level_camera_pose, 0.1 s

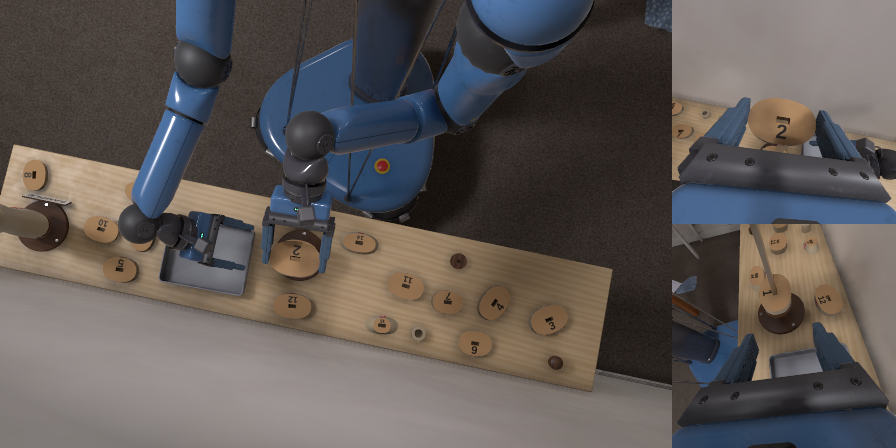R -195 1271 63, 75 65 -16, -20 0 -98, 74. L -69 1041 31, -14 56 -82, -99 0 16, 86. Base. Camera 1389, 0 100 9, 100 0 0
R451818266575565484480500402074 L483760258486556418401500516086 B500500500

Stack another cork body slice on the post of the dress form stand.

L481761262484563424402500520069
